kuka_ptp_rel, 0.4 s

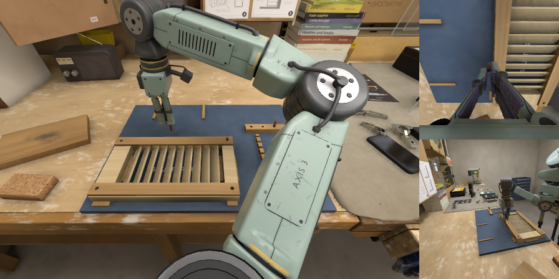R joints 40 114 -72 101 117 -102 -23, 660 127 116, 0 -1 -100, -100 0 0, 7. Torso joints 600. Base. Head 0 44. Camera 238 0 433, 72 0 -69, 0 -100 0

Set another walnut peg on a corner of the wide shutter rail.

PTP_REL {A1 -14.05, A2 -0.06, A3 -1.80, A4 -4.11, A5 -1.17, A6 -0.30, A7 9.49}
GRIP(0.0)
